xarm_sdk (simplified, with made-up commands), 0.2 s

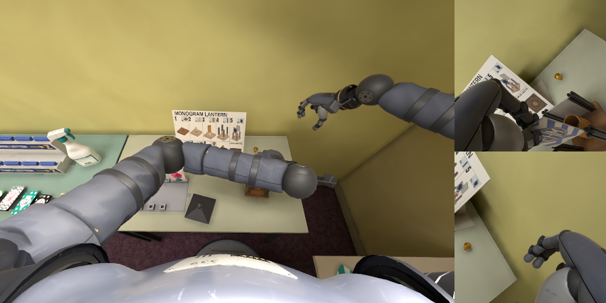R 575 -281 291, 0 0 -100, 87 50 0, 55, tips 15 12 124, 24 82 126, 7 82 125, -10 40 66, -21 39 59. L 391 -120 229, 6 19 -98, -100 -2 -6, 0, tips 15 -39 124, 24 -50 126, 6 -52 125, -10 -43 56, -22 -41 51. Base. Camera 121 2 756, 55 2 -84, 4 -100 0
right.set_servo_cartesian([575.0, -280.6, 291.0, -180.0, 0.0, 120.0])
right.set_gripper_position(486)
right.move_thumb(15.0, 11.7, 124.4)
right.move_index(24.0, 81.6, 125.6)
right.move_middle(6.6, 81.6, 125.0)
right.move_ring(-9.7, 40.0, 66.1)
right.move_little(-21.1, 39.4, 59.5)
left.set_servo_cartesian([390.7, -119.6, 229.2, -176.5, 10.8, -88.4])
left.set_gripper_position(0)
left.move_thumb(15.0, -38.6, 124.4)
left.move_index(24.0, -49.9, 125.6)
left.move_middle(6.0, -51.9, 125.1)
left.move_ring(-10.1, -42.6, 55.5)
left.move_little(-21.8, -41.3, 50.6)
base.move(0.0, 0.0, 0.0)

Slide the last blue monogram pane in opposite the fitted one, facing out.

right.set_servo_cartesian([574.9, -280.7, 291.0, -180.0, 0.0, 120.0])
right.set_gripper_position(488)
right.move_index(24.0, 81.8, 125.6)
right.move_middle(6.6, 81.1, 124.9)
right.move_ring(-9.8, 40.0, 66.2)
right.move_little(-21.7, 39.4, 58.9)
left.set_servo_cartesian([389.8, -119.9, 227.1, -176.4, 10.8, -88.6])
left.move_thumb(17.6, -53.4, 118.8)
left.move_index(22.3, -45.4, 123.6)
left.move_middle(5.5, -45.7, 122.0)
left.move_ring(-10.2, -42.8, 55.4)
left.move_little(-21.2, -40.8, 50.9)
